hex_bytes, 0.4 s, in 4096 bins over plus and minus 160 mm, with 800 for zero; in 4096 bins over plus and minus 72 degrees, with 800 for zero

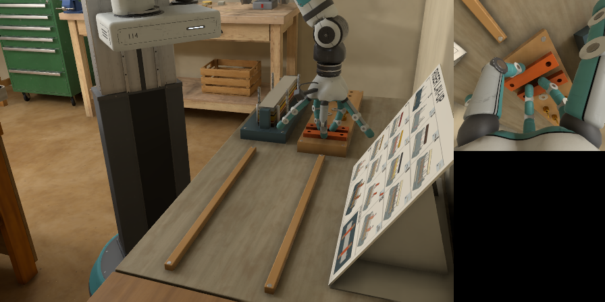R 237 470 1067, 0 100 0, 33 0 94, 35, tips 0 -26 146, 113 -36 129, 15 20 146, -15 20 146, -112 -37 129. Camera 491, -2 44 90, 100 5 0

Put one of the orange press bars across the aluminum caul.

7FE7FD843800800800C568008008008008008008008008007FC80C801800800800
